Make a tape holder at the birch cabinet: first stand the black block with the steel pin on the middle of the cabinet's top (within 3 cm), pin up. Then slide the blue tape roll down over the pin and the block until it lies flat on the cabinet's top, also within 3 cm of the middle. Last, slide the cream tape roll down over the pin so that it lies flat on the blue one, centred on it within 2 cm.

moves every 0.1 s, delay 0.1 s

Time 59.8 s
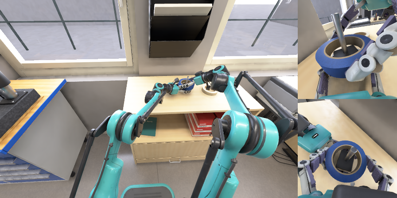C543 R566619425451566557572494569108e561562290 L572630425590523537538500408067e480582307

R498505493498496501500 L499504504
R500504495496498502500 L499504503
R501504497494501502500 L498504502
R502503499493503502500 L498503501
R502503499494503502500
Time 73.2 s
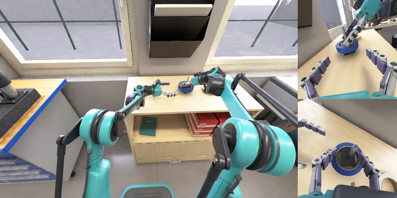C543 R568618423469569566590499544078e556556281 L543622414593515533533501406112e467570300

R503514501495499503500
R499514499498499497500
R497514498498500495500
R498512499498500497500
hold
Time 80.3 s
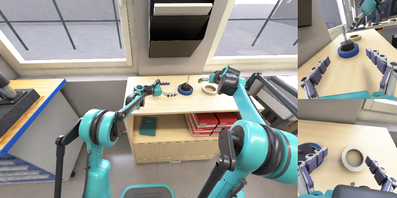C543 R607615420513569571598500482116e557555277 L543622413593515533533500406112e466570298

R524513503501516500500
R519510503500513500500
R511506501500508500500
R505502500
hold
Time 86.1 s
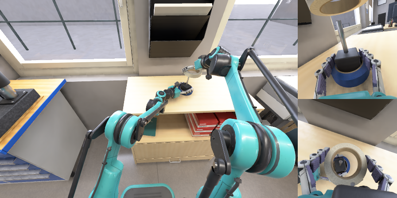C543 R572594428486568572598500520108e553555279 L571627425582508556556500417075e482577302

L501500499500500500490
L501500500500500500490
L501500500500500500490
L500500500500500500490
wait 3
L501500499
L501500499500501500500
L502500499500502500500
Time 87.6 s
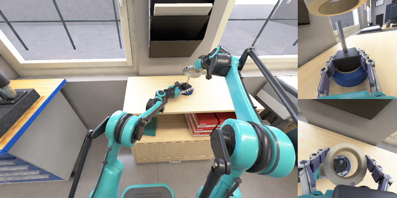C543 R573594428486568572598500520108e554555279 L572627424584508553554500416059e482578302

L504500498
L504499498500504500500
L504499498
L503499498500503500500
L503499498500503500500
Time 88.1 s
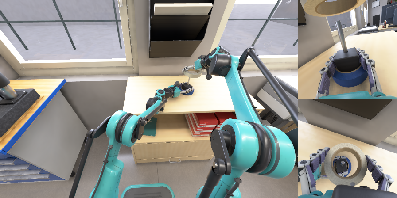C543 R572594428486568572598500520108e553555278 L573627424586508550550500413059e482579303

L503499498500504500500
L503499498
L502499499500503500500
L502499499500503500500
L503499499500504500500
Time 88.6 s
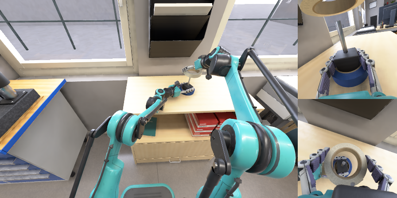C543 R572594428486568572598500520108e553555278 L574627424588508547547500412059e482580304

L503499498
L503499498500503500500
L503499498500503500500
L503499498500504500500
hold
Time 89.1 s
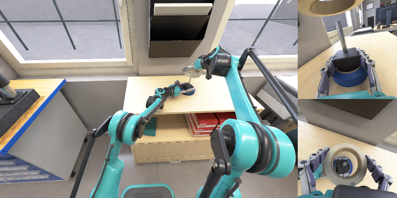C543 R572594428486568572598500520108e553555278 L575627424590508543543500410059e482581306

L503499498500503500500
L503499498500503500500
L503499498500504500500
L503499498
L503499498500503500500
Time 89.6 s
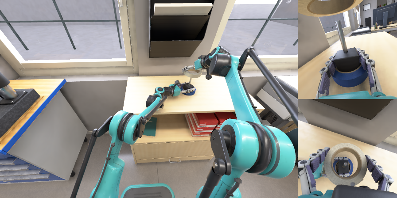C543 R572594428486568572598500520108e553555278 L576627423592508539539500408059e482583307

L502499499500503500500
L500500499
L498501499
hold
hold
hold
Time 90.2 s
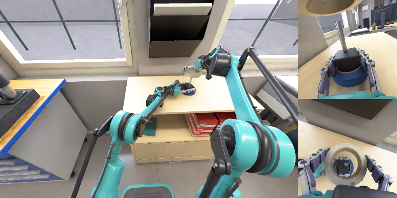C543 R572594428486568572598500520108e553555278 L576627423593508537537500407059e482584308

hold
R500513501499502500500
R500528502498504500500
R500541503497507500500
R500545503496508500500
R500541503496507499500
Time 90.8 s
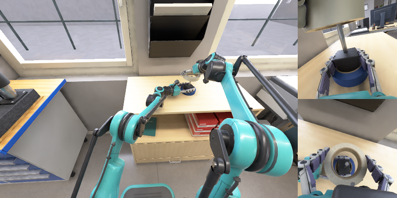C543 R572606429490570571599500513108e553556280 L576627423593508536536500407059e481584308

R501535502497506499500
R500526501497504499500
R500519500498503500500
R499513500
R499510499
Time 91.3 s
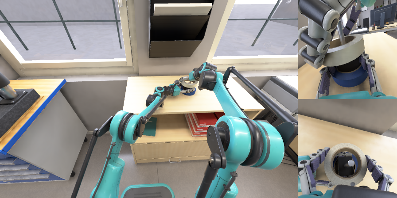C543 R573617430495572569600500507108e553557282 L576627423593508536536500407059e482584308

R500505497 L498502500
R501502495
R503500494 L498503500
R503500494
R501501496499497503500
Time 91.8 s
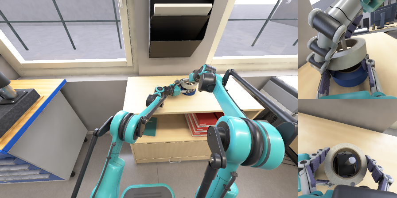C543 R574619429495573569600500507108e553557282 L576627424593508536537500407059e482584309

R499501497499494505500
R497501498499490505500
R496501498500488504500
R495502498501487502500
R495500498501486501500
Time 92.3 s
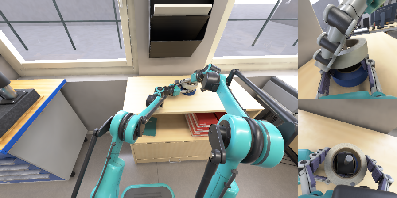C543 R574620428485573567598505518108e555557284 L576627424593508537537500407059e482584308

R495500498500486500500
R494499498501485500500 L499503500
R494500498500484499500
R494500498501483499500
R495499498500486499500
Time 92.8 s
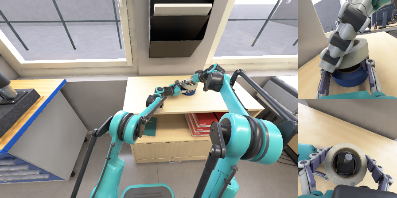C543 R572620428475572564595505532108e557559286 L576627424592508539539500408060e482583308

hold
R496499500500492500500
hold
hold
hold
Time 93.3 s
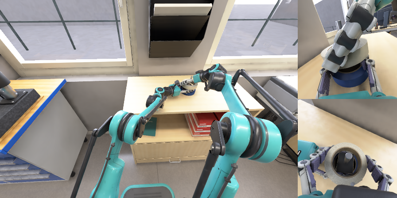C543 R572620428470572563592505538107e558559287 L576627424591508540540500408059e482583307

hold
R497500498500491499500 L500503500
R497500497500487499500 L499503501
R497500496499483499500 L498503502
R497500494499480499500 L497503503
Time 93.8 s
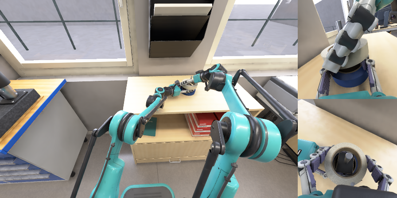C543 R572620427468571562591505541108e558560287 L576627424591508541541500409060e482583307

R497500495499482499500
hold
R497499497499488499500
R497499497499488500500
hold
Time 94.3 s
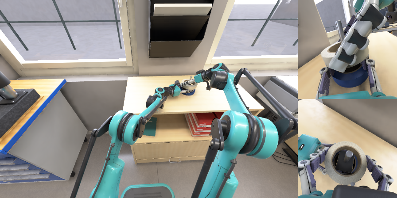C543 R572620427463572558586504551108e560561290 L575627424590508542542500409060e482582307

R497499497500488500500
hold
R497499497500488501500
hold
R497499497500488501500
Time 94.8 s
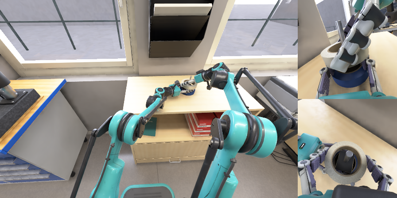C543 R571620427461573557584504553108e560562290 L575627424590508543543500410060e482582307

R497499496500488501500
R497499496500488501500
R497499496500488501500
R497499496500488500500
R497499497500488500500
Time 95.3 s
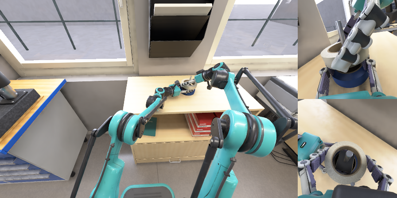C543 R571620427459572556583504556108e561562291 L575627424590508543543500410061e482582307

R497499497499488500500
R497499497500488500500
R497499497500488501500
R497499497500488501500
hold
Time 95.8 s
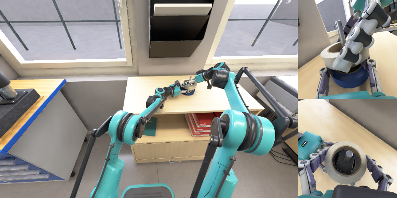C543 R571620426458573554581504558108e561563292 L575627424590508543543500410062e482582307

hold
hold
R497499496500488500500 L500504502
R496499495500486500500 L500505502
R496499495500485500500
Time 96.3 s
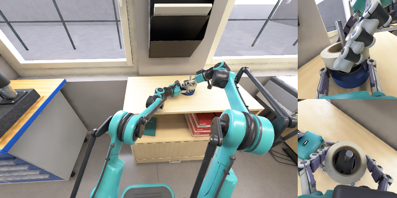C543 R571620426456573553580504560108e561563292 L575627425590508543543500410062e482582307

R496499495500485500500 L499505503
R496499495500485500500
R496499496
R496499496500486500500
R496499496500486500500
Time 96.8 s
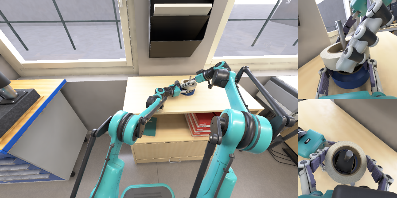C543 R570620426454573551576503565108e562564294 L575627425590508543544500410064e482582307

R496499496500486500500 L499505503
R496499496500486501500 L499505503500509500500
R496499496500487501500
R496499496500487500500
R496499496500487500500
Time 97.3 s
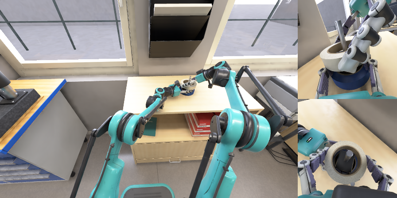C543 R570620426451573548573503568108e563565295 L575627425590508543543501410065e482582307

R496499496500487500500
L499505503
R497499497
hold
hold
